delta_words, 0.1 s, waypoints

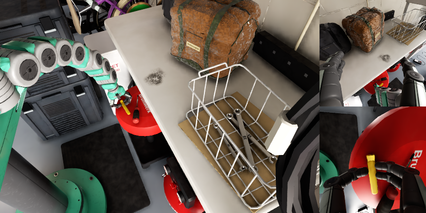R -252 909 797, 17 98 9, 87 -19 45, 13, tips 0 -17 129, 12 12 131, -12 13 130. L -209 315 789, 82 57 -8, -19 13 -97, 126, tips 0 75 145, 12 -74 147, -12 -74 147. Camera 1385, -4 76 65, 100 5 0

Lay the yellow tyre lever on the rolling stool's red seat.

R left 3 up 41 near 4 tipaway 0 open 13t500496500i500507500m500507500 L right 0 tipaway 0
